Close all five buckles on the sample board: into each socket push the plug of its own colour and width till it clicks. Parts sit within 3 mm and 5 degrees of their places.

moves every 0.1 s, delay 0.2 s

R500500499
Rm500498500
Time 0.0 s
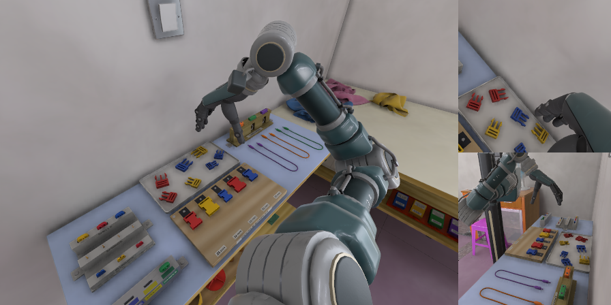C540 R494573351500600499412501548096t515488623i521606624m504606625r487607622l472604602e573579325

Ri498500500m500481499r500489501l500498501
Ri496500500m500456485r500458494l502476507
Ri495500500m502444462r502436467l506446496
Ri496500500m502457456r503447447l507438468
Rm502480467r502475452l504460454
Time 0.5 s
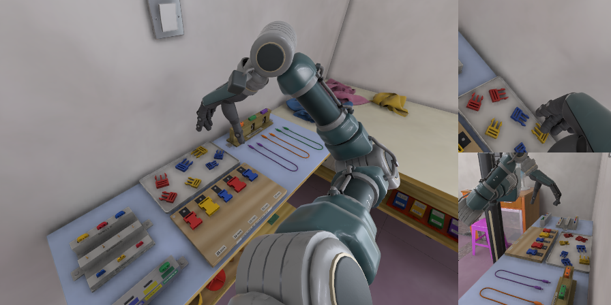C540 R494573351500600499412501548087t515488623i518605624m504575619r487580621l473591608e574579325

Rl502486464
Rm500498493r500500493
Rm500500495r500500498l501500497
Rl501500498 B500500496
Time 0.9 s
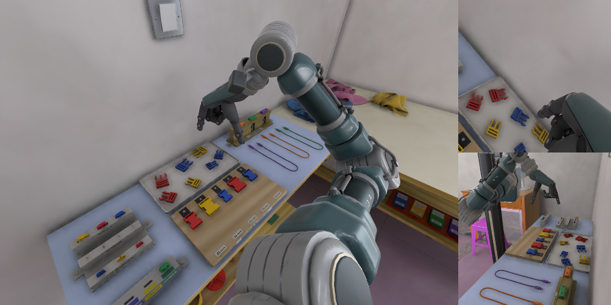C540 R494573351500600499412501548072t515488623i515605624m506543578r490540568l478538565e574579325

Rr500500499l501500498 B500500485
B500500470
Rl500500498 B500500454
B500500441
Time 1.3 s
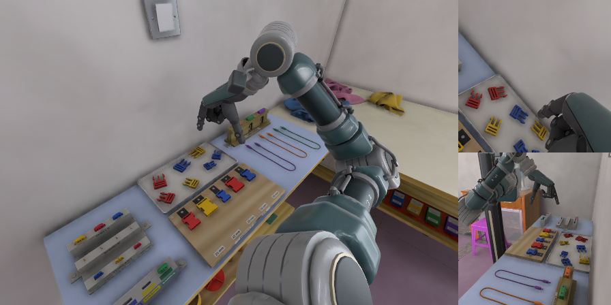C541 R494573351501600499412501548072t515488623i515605624m506544574r490540567l479538562e573579325

B500500431
Rl500501499 B500500425
B500500422
B500500422
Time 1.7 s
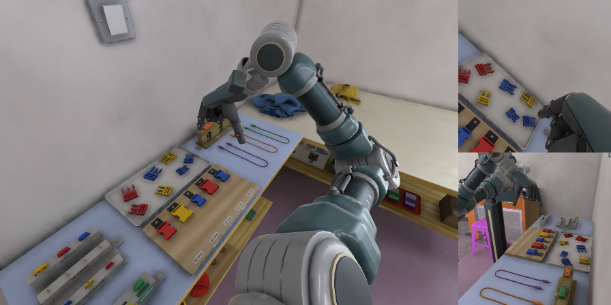C541 R494573351500600499412501548072t515488623i515605624m506544574r490540566l479538561e571579327

B500500425
B500500432
B500500442
R499499499 B500500455
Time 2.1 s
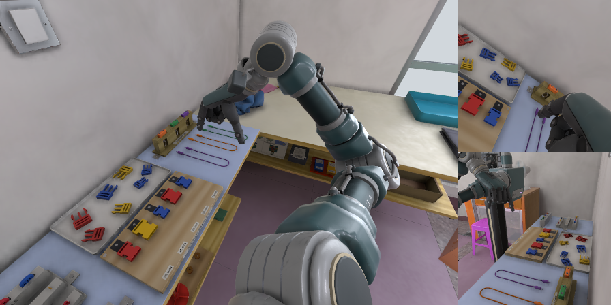C540 R494573351500600499412501548072t515488623i515605624m506544574r490540566l478539560e571579326

B500500470
B500500485
hold
hold
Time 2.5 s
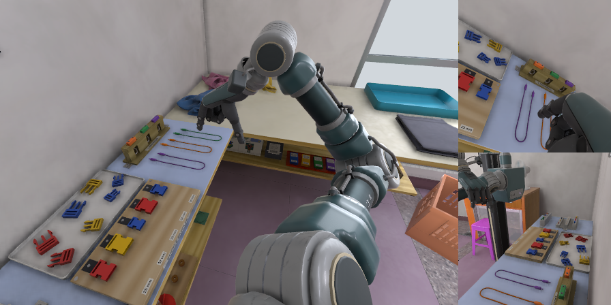C540 R494573351500600499412501548072t515488623i515605624m506544574r490540566l478539560e573579325

B500500500
hold
R499500499
R498502499499500501500
R496503500e498505500
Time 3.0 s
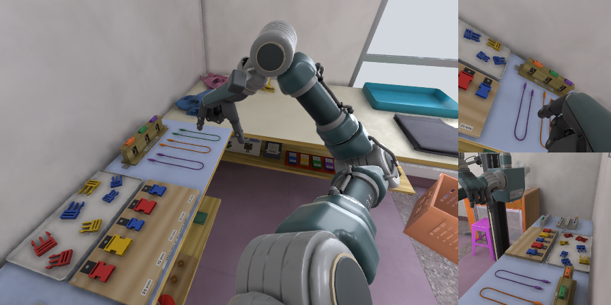C540 R494573351500600499412501548072t515488623i515605624m506544574r490540566l478539560e573579325

R494504501498500502500e496507501
R492505501498500502500e495507502
R491507501497501502500e496507501
R489507501497501502500e495508502
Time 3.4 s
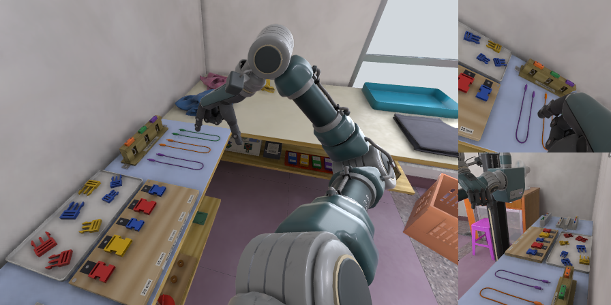C540 R493574352499600497412500548072t515488623i515605624m506544574r490540566l478539560e573580325

R487508501496500503500e492509503
R485509500496500503500e492510503
R483510500495500503500e491509504
R481511500495500503500e490511504
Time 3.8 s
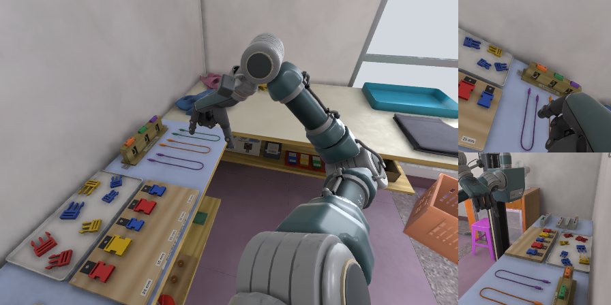C540 R488578352495600492412500548072t515488623i515605624m506544574r490540566l478539560e570583327

R479511500495500504500e487512505
R477511499495500504500e487512505
R475512498495499503500e485511506
R473512497495499503500e484511506
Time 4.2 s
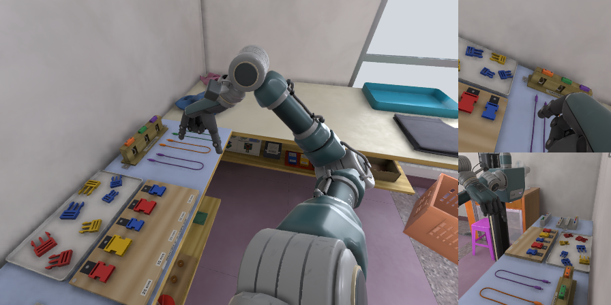C540 R480582352491598485413499548072t515488623i515605624m506544574r490540566l478539560e566586329

R472511497496499503500e482511507
R470511495496499503500e482510507
R468511494496498503500e480509508
R467511492496498503500e479509507
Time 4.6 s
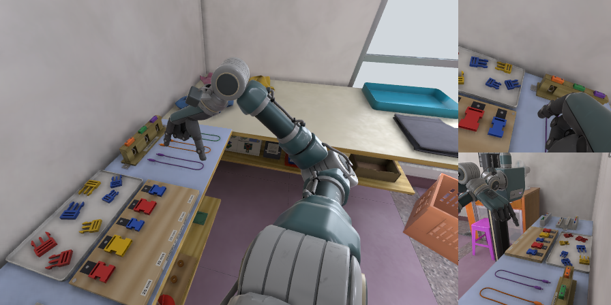C541 R469587351487597478412499547072t515488623i515605624m506544574r490540566l478539560e559590332

R466510491496498502500e478507508
R465509489497498502500e477506508
R465508489497498501500e476503509
R465508488498498501500e476502509
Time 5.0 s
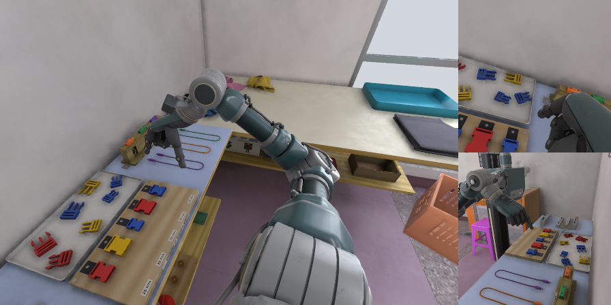C541 R455592348485595472410499544072t515488623i515605624m506544574r490540566l478539560e551592335

R465507487499497501500e476499509
R466508486e477498508
R467507486500498500500e477495508
R469507486501498499500e478493508
